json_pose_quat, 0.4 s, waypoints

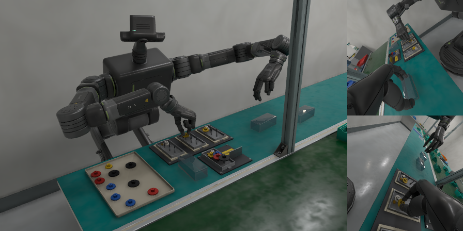R 444 11 44, 0 0 -100, 17 98 0, 0, tips 15 38 125, 16 58 126, 6 44 68, -10 41 60, -21 40 54. L 502 380 121, 0 0 -100, -17 99 0, 59, tips 15 -10 125, 24 -84 125, 6 -84 125, -10 -40 66, -21 -39 60. Base. Camera 1400 -604 661, -78 46 -43, 53 84 -7
{"right": {"position": [0.444, 0.011, 0.044], "rotation": [0.001, 0.087, 0.996, 0.001], "gripper": 0.000, "thumb": [0.015, 0.038, 0.125], "index": [0.016, 0.058, 0.126], "middle": [0.006, 0.044, 0.068], "ring": [-0.010, 0.041, 0.060], "little": [-0.021, 0.040, 0.054]}, "left": {"position": [0.502, 0.380, 0.121], "rotation": [0.000, 0.085, -0.996, 0.002], "gripper": 0.059, "thumb": [0.015, -0.010, 0.125], "index": [0.024, -0.084, 0.125], "middle": [0.006, -0.084, 0.125], "ring": [-0.010, -0.040, 0.066], "little": [-0.021, -0.039, 0.060]}, "base": [0.000, 0.000, 0.000]}

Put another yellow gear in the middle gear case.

{"right": {"position": [0.444, 0.011, 0.036], "gripper": 0.001, "thumb": [0.015, 0.036, 0.125], "index": [0.016, 0.060, 0.126], "ring": [-0.011, 0.041, 0.059]}, "left": {"gripper": 0.060, "thumb": [0.015, -0.009, 0.125]}}
